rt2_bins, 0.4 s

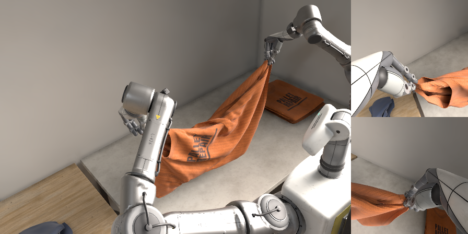R 544 -295 482, 0 26 -97, 100 2 0, 0, tips 19 51 134, 27 58 137, 4 50 134, -11 51 132. L 534 338 482, 0 -17 -98, -100 -1 0, 0, tips 18 -48 133, 28 -59 137, 5 -43 130, -11 -50 131. Base. Camera -292 746 1195, 67 -44 -60, -60 -80 -8

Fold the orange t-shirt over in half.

0 126 126 127 129 130 128 255 128 128 128 128 128 128 128 128 128 128 128 128 126 128 126 129 130 128 255 128 128 128 128 128 128 128 128 128 128 128 128 128 128 128
